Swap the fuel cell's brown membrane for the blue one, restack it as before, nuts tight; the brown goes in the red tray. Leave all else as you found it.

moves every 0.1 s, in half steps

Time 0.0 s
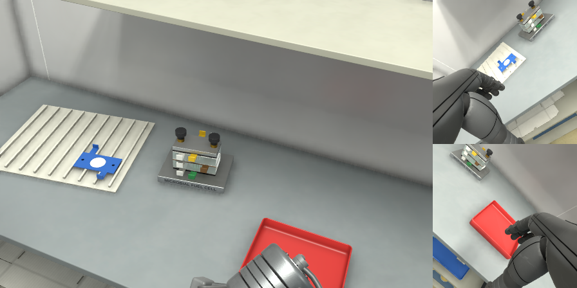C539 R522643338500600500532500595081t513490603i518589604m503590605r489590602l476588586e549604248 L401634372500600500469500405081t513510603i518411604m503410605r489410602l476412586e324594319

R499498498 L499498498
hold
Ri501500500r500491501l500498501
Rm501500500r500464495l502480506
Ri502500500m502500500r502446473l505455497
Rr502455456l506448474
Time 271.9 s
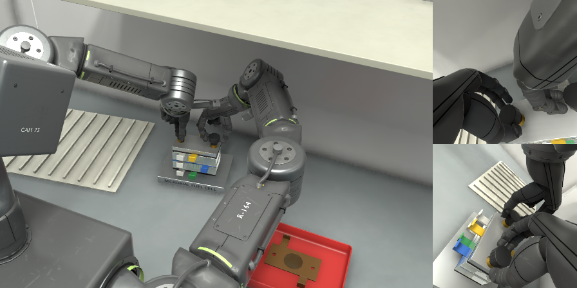C539 R506664462499600499404500528028t511519604i520560605m505559605r492533554l482533548e527622385 L485663467500600500520500402029t512482605i520440605m506441605r492466555l482467549e420595423

R498496497l500500501 Ll500500501
Rr500500501l500500501
L499500498
hold
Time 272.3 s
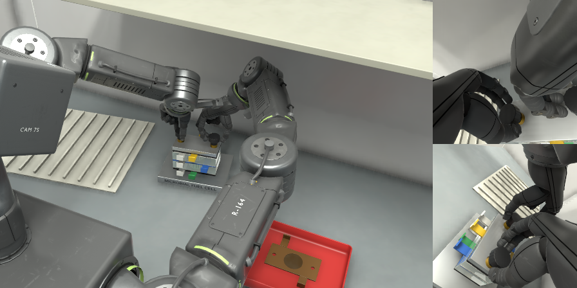C539 R506664462500600500403500525028t512519604i520560605m505559605r492533555l482533549e526621385 L485663467500600500523500403028t513481604i520440605m506441605r492466555l482467550e421595423

Rt500503500i500496500m500497500l501500501 Lt500498500i500502500m500504500
Rt500505500i500494500m500495500 Lt500496500i500504500m500505500
R498498497500510500500m500495500 L499498498500508500500t500499500m500505499
R498498497502544499500t500501500i500499500m500499500 L499498498500542500500t500501500i500504500m500501499
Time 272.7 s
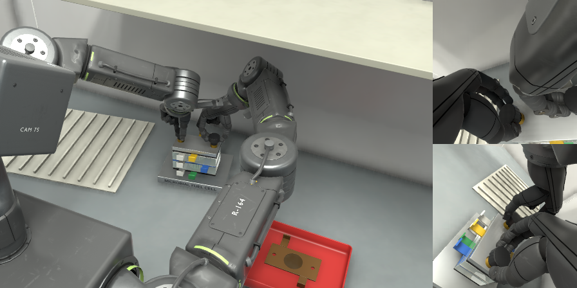C539 R506664462500600499403500526023t512520605i520556606m505557606r492533555l482533550e526621385 L485663467500600500522500403024t513480604i520443605m506444606r492466555l482467550e421595423

R498500497502580499500t501506499i499497499m500498499l500500499e585472444 L499500498499580498500i500504500e427512530
R500498496502608499500t502513497i499494498m500496498r500500498l500500498 L499498498499608498500i500504500
R497498495501620502500t502516495i499491497m500494497 L498498497499622498500t500498500i500501500m500501500
R495498496502626503500t503514496r500500497l500500498e524408458 L496498498500626500500t500492499i499502499m500504499r500500499l500500499
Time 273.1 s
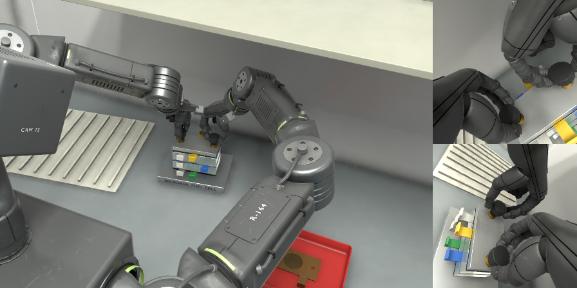C539 R506664462502600499430502572020t510523604i521556605m505556605r492533554l482533549e539614376 L485664467499600499470499405024t513482604i520446606m506444605r492466555l482467550e407597428

R495498496504628502500t506514496i498490498m500493498l501500498 L496498498501628497500t501486497i499505498m499506498r500500497l500500498
R495498496504626502500t509514497r500500498e454392496 L497498499501628497500t500485497i499507498m499507498l501500498
R495498496503626501500t513514497r500500498l501500498e450432513 L497496502500628496500i499508498m500507498l501500498
R496498498503628501500t515514497m499493498r500500498l500500498e443464526 L498496504501628497500i499508498r500500498l501499498
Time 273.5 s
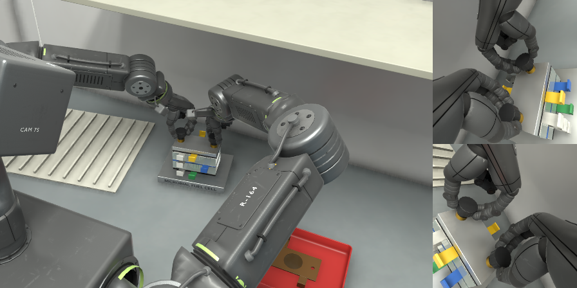C539 R506664462500600499495501600018t504525603i521555606m506556605r492533551l483533547e536597373 L485664467497600499414497450021t514479604i520445605m505445605r492467553l482467548e396606432

R497498499503630498500e440492539 L499498503500628496500t498486496r500500498
R497498499503630498500t516513497i497491497m499492497r500500498l500500498e432514551 L498498501500628496500r500500498l500500498
R493496500502624496500 L498498501497622495500
R493496500501590497500i497489497m500495498r500501498 L497498499497590495500t495485496r500500498l500500498e578534492
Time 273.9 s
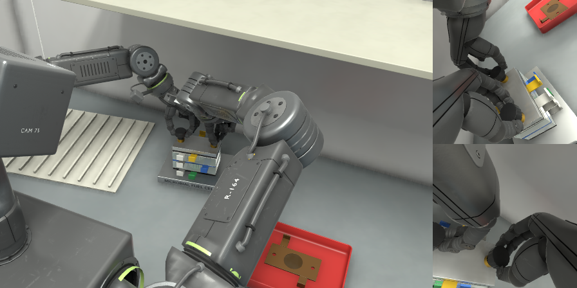C539 R507664462499600500564501577015t504526603i520555606m505552604r492533549l482533544e526597379 L485664467497600501402497520021t517479604i520445605m505446605r492467550l482467545e402619434

hold
Lt493486496r500499498
hold
hold
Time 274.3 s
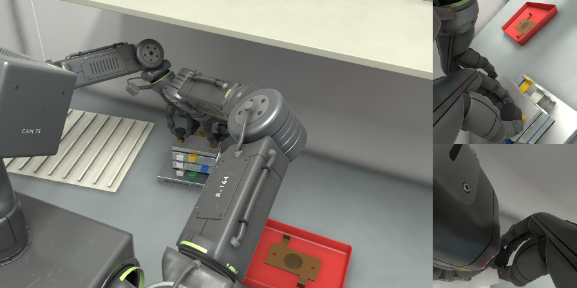C539 R507664462500600500578500562013t503527603i520555606m505552604r492534548l482533544e522598382 L485664467499600500408499540021t516479604i520445605m505446605r492466548l482466544e407621433

Rt517511497i498489496r499501499l500501499
Rt509505499i499494498m500499499r500501500 Lt497493498i500504499m500503499
Rt499500500i500500501m500499500r500499500l500500501 Lt501500500i500501500m500501500
R490498503500478500500t500499500i500501500m500501500r500499500l500499501 L498498501500478500500t500501500i500499500m500499500
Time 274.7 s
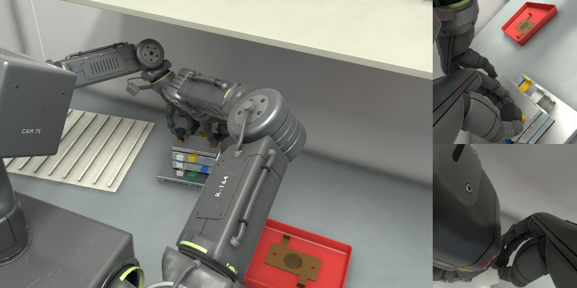C539 R507664462500600500578500562014t502527602i520555606m505552604r492534548l482534543e522598382 L486664467499600500408499540022t516480604i521445606m505446605r492466548l482466544e407621433

R489498502500440500500t501498500i500502500m500501500e551516480 L497498499500438500500t500501500i499498500m500498500
R493498500500404500500t503498500i500502499m500502499e580526463 L497498499502402499500t499502500i499498500m500497500
R495498499500382500500t503497501i500503500m500502500 L496498498502382499500i500498500
R496496498500374500500t507495502i500504500m500504500r500500502l500500501 L497498495501376497500
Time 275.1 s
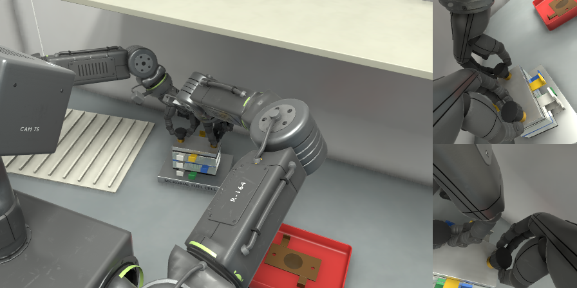C539 R505664462500600499544501590021t501523602i520558606m505557604r492533548l482533544e532601377 L485664468498600501400498495027t516482605i520442606m506443605r492466548l482466544e397615434

R498496497501372502500t510495502i500503500m501504501r500501504l500500503 L499496494500376496500t500500499e499400478
R501496497503374501500t511496501i500501499m501504500r500500504l501499503 L499498494500374496500t499499500i500499500m500498500r500500502l500500501
R504498500503374501500t506499500r500499503l501500504 L500498496501374497500t498499500r500500503l500500503
R504498500503374501500t502500500m500499500r500500502 L499498498501372497500l500501502
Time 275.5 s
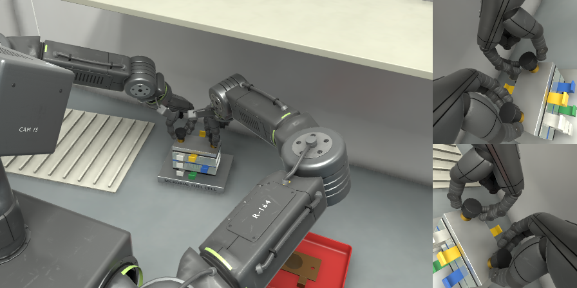C539 R505664462501600499472502596030t512518604i520560605m506561605r492533552l482532547e542610372 L485664467498600499428498430028t515482604i520441606m506441605r492466550l482466545e399598429

R503500498501372502500r500500502l500500502 L500496500502370499500t498499500m500499500
R501500497502372503500e448558551 L500496500502372499500r500500502l500501503
R499502498500372504500r500500502l500500501 L499496498503374501500
R496498498502392503500e389512576 L498496497503392501500l500500503
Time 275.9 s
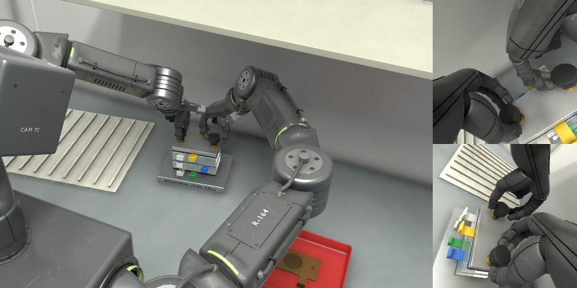C539 R506664462501600499415502553028t512519604i520560605m505559605r492533554l482532549e536621379 L485664467500600499493499400029t513482604i520440606m506441605r492466552l482468548e414594425

R493498495502430503500 L498498497501430502500t500499500r500500502
hold
Lt500498500
Lr500500501
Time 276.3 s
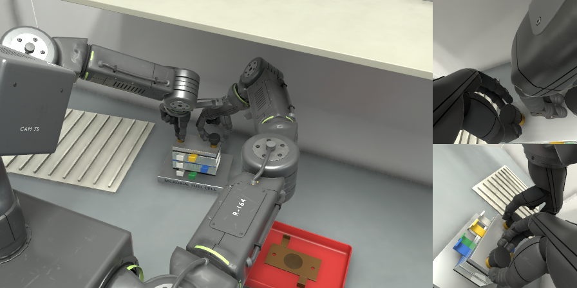C539 R506664462499600500403499525028t512519604i520560605m505559605r492533555l482533550e526621385 L485663467500600500523500403029t512482605i520440606m506441605r492466554l482467550e421595423

hold
Rt500502500i500499500m500498500 Li500504500m500502500r500500501
Rt500505500i500496500m500495500 Li500507500m500505500
R498498497499506498500 L499500498500504500500t501500500
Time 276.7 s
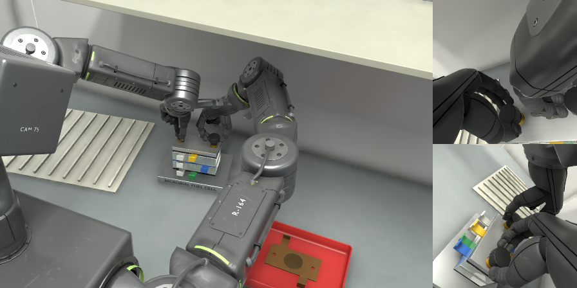C539 R506664462500600500403500525025t512520605i520558605m505557605r492533555l482533550e526621385 L485664467499600500523500403025t512481605i520445606m506443605r492466555l482467550e421595423

R499498498501536497500t500499500i500496500m500495500 L499500498500536500500i500507500m500505500
R499498498501574497500i500496500m500501500e578476448 L498500497499574498500t501498500i500503499m500501500e430514531
R500498496502604499500t501502499i500501500m500499499 L498498497499604498500t501491499i499504499m500503499r500500499e398532543
R497498495501620502500t501509498i499498499m500497498 L498498497499618498500t500485497i498506498m500504498r500500497l501500498
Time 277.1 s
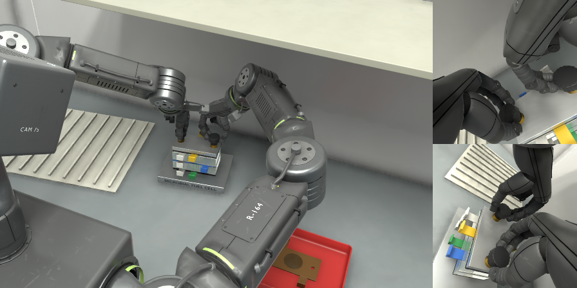C539 R506664462502600499422502562024t512520604i520557605m505556605r492533555l482533550e536618379 L485664467499600499482499402022t514480605i520445606m505445605r492466555l482467550e412596426

R497498495502626503500t501514497i499495499m500494498r500500498l500500498e533412453 L499498498501624497500t499484496i498509497m499507497
R495498496504626502500t502516496i499493498m499492497 L499498498501628497500
R495498496504626502500m499493498r500500497l501500498e461390492 L497496499501628497500t498484495i499512496m500508497r500500498l501500498
R495498496503626501500t508515497l501501498e452428509 L496496500501628497500t497484496i499511497r500500498
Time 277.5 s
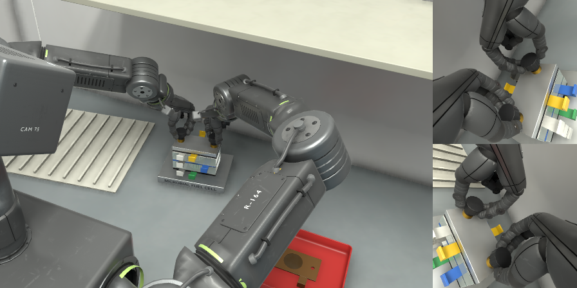C539 R506664462500600498483502599020t506523603i520555605m505556605r492533553l482533548e538601373 L485664467498600499421498439020t516479605i520446606m505446605r492466552l483467547e397604431

R497498499503628501500t510514497m500492498r500500498e447464524 L497496502501628497500r499500498l500500498
R497496499504630500500t513513497m500491497r500500498l500500498e440488537 L497496502501628497500t495485496r499500498l500500498
R496496500503630498500i498494499r500500498l500500498e436512549 L497496499498628497500
R493496500502626496500t516511497i498493498r500500498 L497498499498626497500t493484495m500505498r500499498l500499498
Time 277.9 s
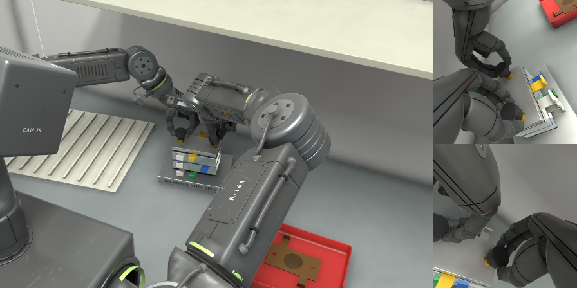C539 R507664462499600499554501584014t504527602i520556605m505552604r492533550l482533545e530597377 L486664467497600501400497507020t517479605i521446606m505448605r491466550l482467545e397617434

R489496502502596496500 L498496497497598495500
R485496502502556496500t510511498r500501498l500501498 L496498498497558495500t490484495m500503499r500499498
Ri500494499 L496498498
R488496503 Le520496498
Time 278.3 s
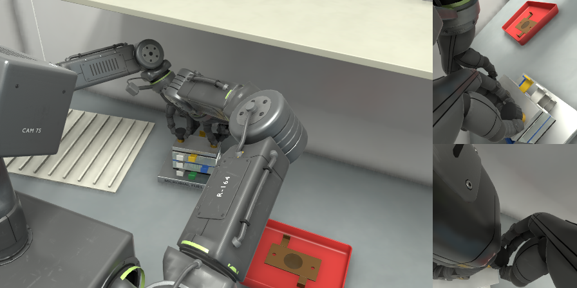C539 R507664462500600500578500562012t502529602i520555605m505551604r492534548l482534544e522599382 L486664467499600501408499540020t517479605i521445606m505448605r492465548l482466544e407622433

Rm500495498r499501499l500501499
Rt513509498i499493498
hold
hold
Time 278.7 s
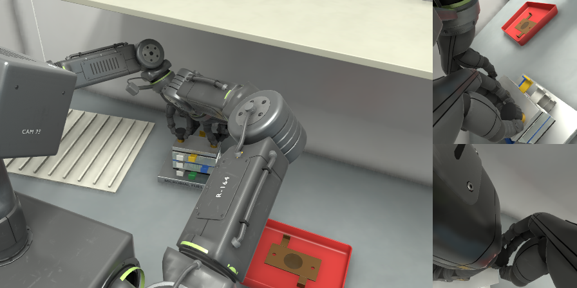C539 R507664462500600500579499562012t502528602i520555605m505551604r491535548l482535543e522599382 L486664467499600500408499540020t517479605i521446606m505447605r492465548l482466544e407621433

Rt509506499i499496499m500497499r500501500 Lt494490497i499507498m500502499
R489496504500492500500t501501500i500499500m500499500r501500500 L496498500500494500500t499498500i500501500m500501500
R489496504498458501500t500499500i500501500m500501500r500499500 L496498500500460500500t500501500i500499500m500499500
R490496503498420501500t501498500i500502500m500502500r500499500 L495498499500420500500t500501500i500498500m500498500
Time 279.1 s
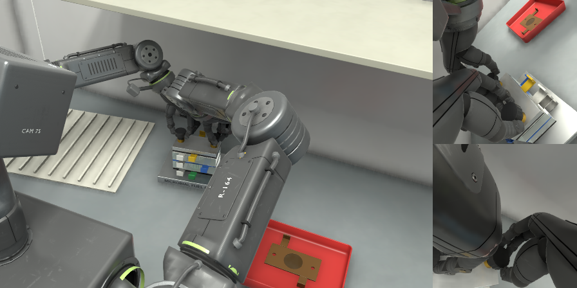C539 R506664462500600500571500571015t499527602i520556605m505553604r492534548l482535543e523599381 L486664467499600500404498529023t517481605i521444607m505446605r492465548l482466544e405621433

R491498501500390500500t502498500i500502500m500502500e576510459 L495498499500390500500t500502500i500498500m500498500e425448502
R493498500500376500500t502498500i500503500m500501499e577522458 L495498496501378497500t500502500i499498500m500497500
R496496498501372502500t503498500i500503500m500502499 L499498494501374497500t500503500i499497500m500496500
R500496496501372502500i500501500 L500498493501374497500t500501500i499497499m500497500
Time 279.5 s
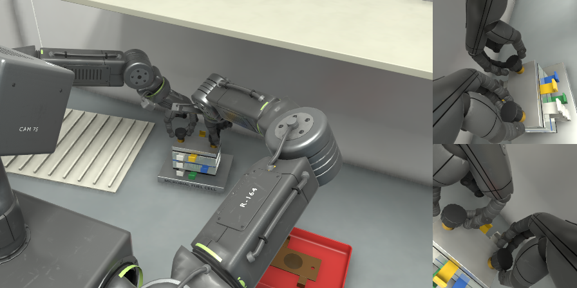C539 R505664462500600498508502600024t501522602i520559605m504558604r492534548l482535543e536601375 L485664467498600500408498460029t517483605i520440607m505442605r492465548l482466544e395609433

R502498496503374501500m501500499 L499498494501374497500i500498499m500498500r500500501l500500501
R503498498503374501500t501501500 L500496496501374497500t498499500m500499500l500501502e565426469
R504498500503372501500t501501500 L499496498502372496500t497499500r500501505l500501504
R502498499502372503500 L500496500503372498500t497499500i500501500r500500504e588480477
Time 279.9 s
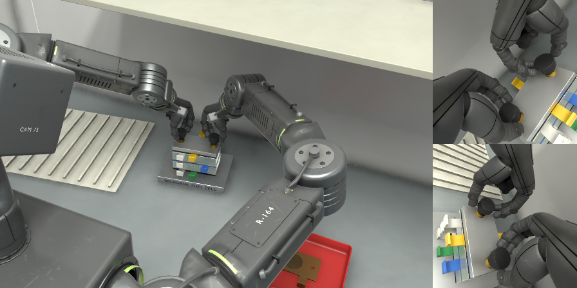C539 R506663462501600499440502580023t502522602i520559605m505557604r492534548l482535543e542614373 L485664467499600499458499409030t515482605i520439606m505441605r492466551l482467546e403596428

R499500498502378503500t500501500 L498498501503378501500t498499500r500500503
R498502497499384503500t499501500e401534573 L499498498503384501500t498499500r500500502l500500501e595514477
R495500496501410502500e398508563 L500498496500410500500l500500501
R494498494503446501500t499500500 L499498494500446500500r500500502l500500501
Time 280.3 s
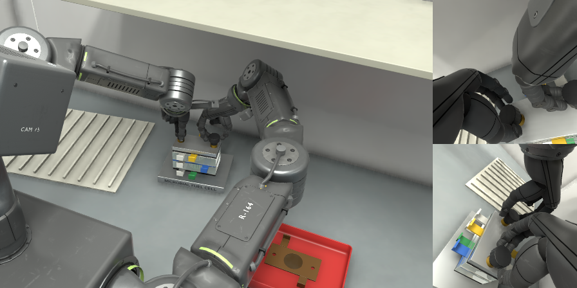C539 R506664462500600499405500530022t502523602i520559605m505557603r492534548l482535543e530622383 L485664467500600500518500402029t512482605i520440606m505441605r492466553l482467548e417596424

R497494495m499499501 L499498494t500498499r500500502l501500501
Rt500499500 Ll501500501
hold
Ll500500501
Rt511501502i500497500m501501500r500500508l500498507 Lt500498501i500505500m500503500
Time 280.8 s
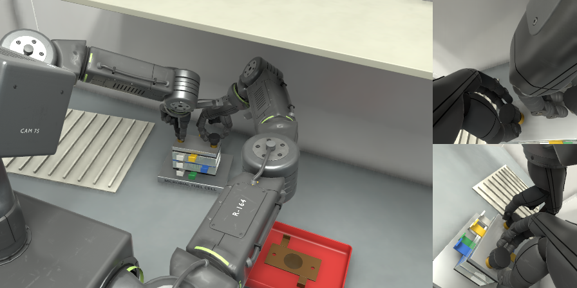C539 R506664462500600500403500525023t501522602i520559605m504557605r492534548l482535543e526621385 L485664467500600500524500403027t512481604i520440606m505441605r492466555l482467549e420597424

R498500497500500500500t511502502i500495500 Lt500496501i500506500m500505500
R498500497500510500500m501501501r500500507 L499498498500510500500t500496500i500506500e500496500
R498500497500542500500t504502500i499499499 L499498498500542500500t500500499i500507500m501500500
R498498497500580500500t501508498i499497499m500497499r500500499l501500499e582474446 L499500498500580500500t501494499i499503499m500502499e432506526
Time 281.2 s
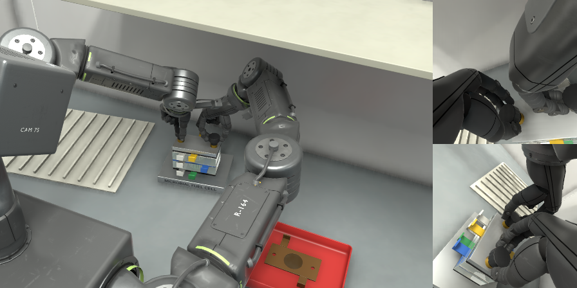C539 R506664462501600500405501532024t510521604i521556606m506558605r492534555l482533550e529621384 L485663467500600499516499401023t513480605i520445606m505444606r492466555l482467550e419596424

R498498497500608500500t501514496i499495498m499494497r500500497l501500498 L496500498500608500500t501487497i499505498m500505498r500500498l500499499
R495496496501622502500t501514496i499493498m499493497e560428440 L496498498500622500500t500482495i498507497m500507497l501500498
R494496497503626501500t504513497i499492498m500494499r500500498l501500498 L495498499499626498500m500507497r500500497
R494496497504626502500m500495499r500500498l500500498 L496498500501628497500t495485496l501500498
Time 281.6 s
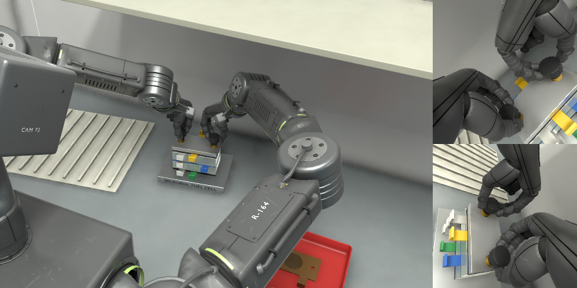C539 R506664462502600498445502583018t504525603i521556605m505555604r492534553l483533548e540610374 L486664466498600499453498412019t518477604i519446605m505444605r492466553l482467548e403599429

R495496496504626502500t508512497r500500498e456394495 L494498501501628497500t493486496r500500498l501500498
R495496496503628501500t510511498r500500498l500500498e451434512 L492496502501628497500t491487496m500507498r500500498
R494496497503628501500e444466528 L491496505501628497500t488489496r500500498l500500498
R493494500503630498500t513507499i497491498m500495498r500500498l500501498e440492539 L491496508500628496500
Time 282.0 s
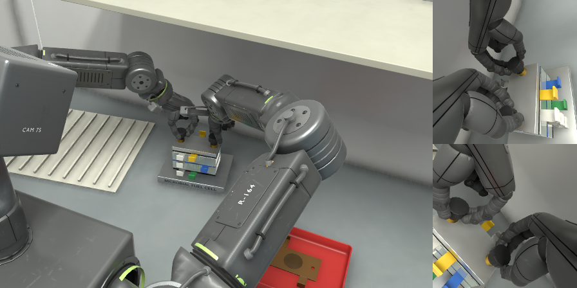C539 R506664462499600498514502599012t501531601i522556605m505555604r492534551l482533545e534597374 L486664466497600500406497466013t523473603i519448605m504446605r492466551l483467546e395610433

R491494501503630498500t512506499i497493498r500500498e432512551 L491496508500628496500r500500498l500500498
R489494502502624496500t511507499i498490498m500495499l500501498e425522555 L491496508499622494500t492489497i500505499r500500498
R489494502502588496500r500501498e439518542 L494496506497590495500m500505498l500499498
R492496502501548497500l500501499 L498496504497550495500r500499498
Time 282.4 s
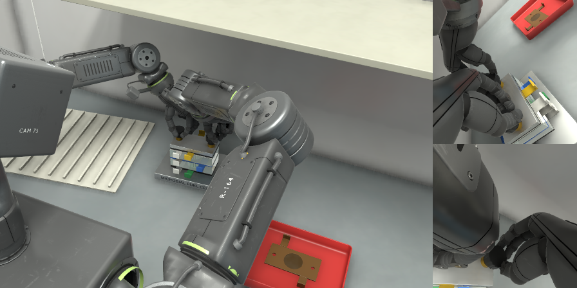C539 R506664462499600500573500568004t504534601i520553605m505549603r492534548l482534543e524598381 L485664466499600501405498532004t524468602i519453604m505449604r492466549l482467544e404621433

Rt509506499i499492498m500498500 Lt491492498i500503500m500505499
Rt510507499m500498500r499501499 Ll500499499
Rm500498500 Lm500505499r499499499
Ri498491498m500498500 Lt492491497i500503499m500506498
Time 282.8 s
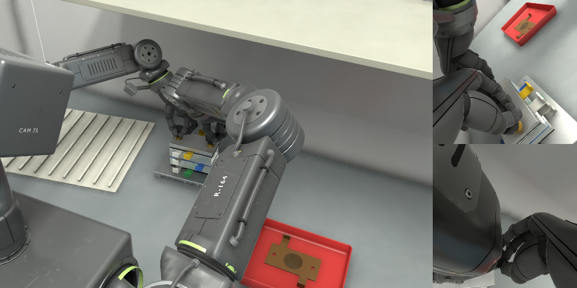C539 R506664462500600500579500562003t503534601i521553605m505547603r491535547l482535543e522599382 L485664467500600500408500540001t523467603i519456604m505450604r492465547l482466543e406622433

Rt510506499i498493498m500500501r500501500 Lt494494498i500500499m500504499r499499500
Rt509494502i499502500m500509502r500500501l500500501 Lt492505501i501490502m501494501r500500503l501501503
Rt508480503i500513500m500519502r500499505l501498504 Lt490519502i502479502m501483501r500501507l501502506
Rt508475503i501517500m500522501l501498506 Lt490525502i501475502m501479501r500500505l500501505
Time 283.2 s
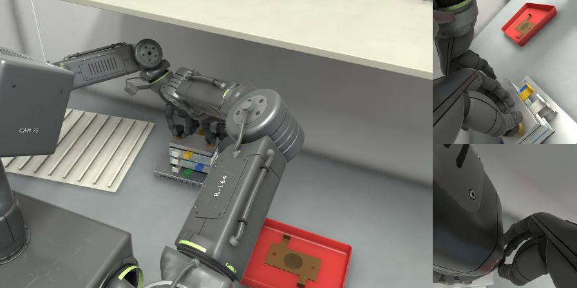C539 R506664462500600500579500562022t506524603i520559606m505559605r491535550l482534545e522599382 L485663467500600500408500540019t521473604i520443606m505441605r491466551l482467547e406622433

R496492500t510475502i500515500 L498492501t489526501i500482500m500484500r500501503
R497480502r500500502 L497480502t489521499r500500502l500500501
R500466496500496500500t502495500r500500502 L497466495500496500500t495510499l500500501
R502458487500486500500t500501500l500500501 L494458490501484502500t500501500r500500502e479472500
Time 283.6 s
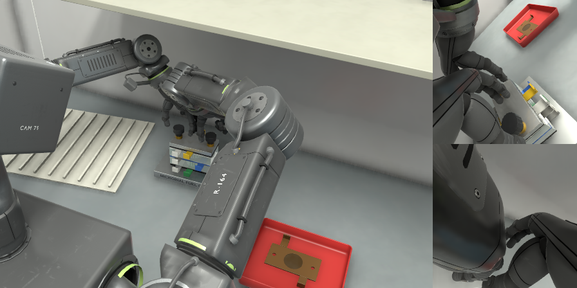C539 R505660463500600500578500563052t514506605i520571606m505570605r491534553l482533549e522598382 L485660467500600500408500539055t510497604i520430605m505430605r491466554l482467549e406620433

R507460480500470500500r500500502l500500501 L487460482501468502500t502496500l500500501e456466504
R512468472500452500500t499502500 L481468479500450500500e433462504
R513476467500438500500 L476478475499438498500t501497500e418460499
R516480463500432500500 L472482472499430498500l501500501
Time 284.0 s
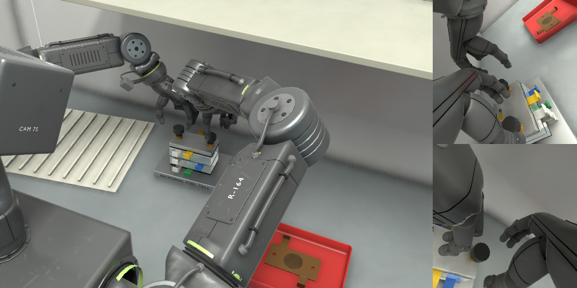C539 R507655458500600500557500582050t513508605i520571606m505570605r491534555l482533550e530594376 L482655464499600501401499511051t512493604i520429605m505429605r491466555l482467549e396614434

R516482460500430500500 L471482470499428498500
R516482460500430500500e568504442 L473482469499428498500
R516482460501428502500e564508442 L473482469499428498500
R515482461501428502500 L473482469499426498500
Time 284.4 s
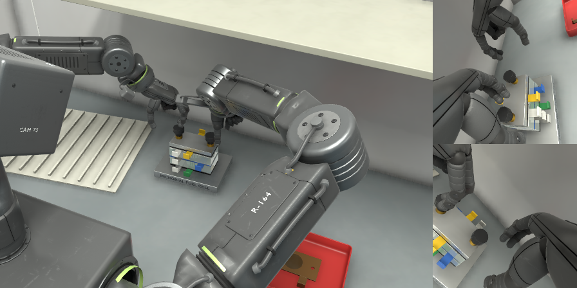C539 R510653452500600500519500598050t513508605i520571606m505570605r491534555l482533550e541594365 L477653460500600501405500469050t512492604i520429605m505429605r492466555l482467550e385604431

R515484461500430500500 L472482472499428498500
R516484463500432500500 L473482474500428500500
R514484469500438500500 L476486475500436500500
R511488475500450500500 L481488479500448500500
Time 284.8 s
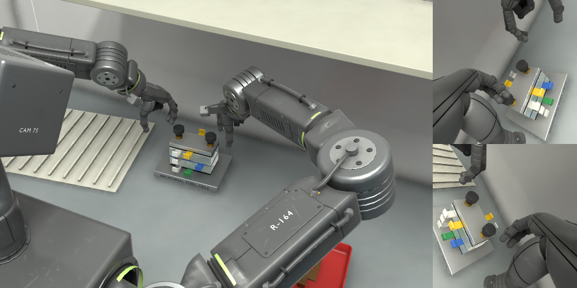C539 R512650446500600500481500598050t513508605i520571606m505570605r491534555l482533550e550598357 L473650455500600501424500435050t512492604i520429605m505429605r492466555l482467550e382594427

R508492482500466500500 L488492486500464500500
R503496489500482500500 L492494493
hold
hold
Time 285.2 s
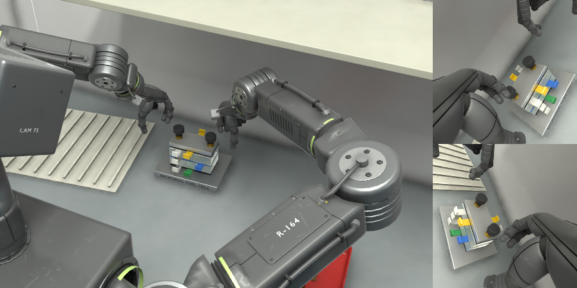C539 R513650445500600500470500595050t513508605i520571606m505570605r491534555l482533550e553601355 L471649454500600501432500426050t512492604i520429605m505429605r492466555l482467550e382591425

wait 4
R500498500 L500498496
hold
hold
hold
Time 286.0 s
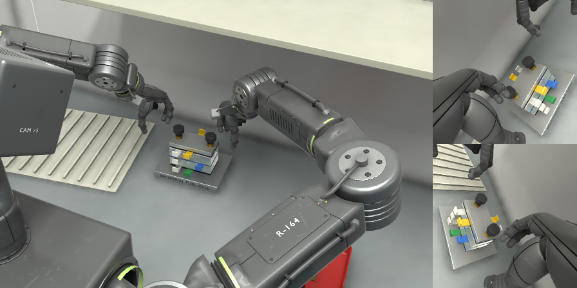C539 R513649445500600500470500595050t513508605i520571606m505570605r491534555l482533550e553601355 L472649454500600500432500426050t512492604i520429605m505429605r492466555l482467550e382591425

hold
hold
hold
hold
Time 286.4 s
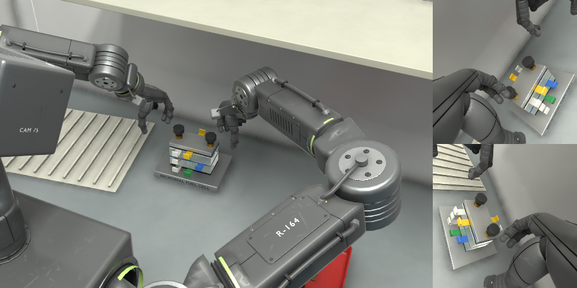C539 R513649445500600500470500595050t513508605i520571606m505570605r491534555l482533550e553601355 L472649454500600500432500426050t512492604i520429605m505429605r492466555l482467550e382591425

hold
hold
hold
hold
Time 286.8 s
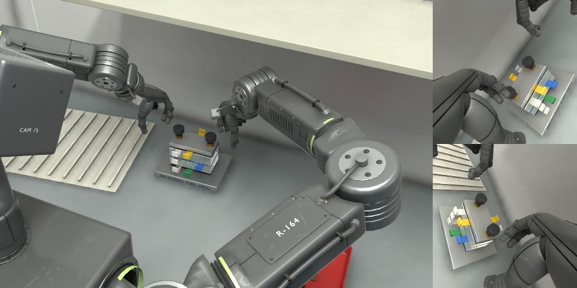C539 R513649445500600500470500595050t513508605i520571606m505570605r491534555l482533550e553601355 L472649454500600500432500426050t512492604i520429605m505429605r492466555l482467550e382591425

done
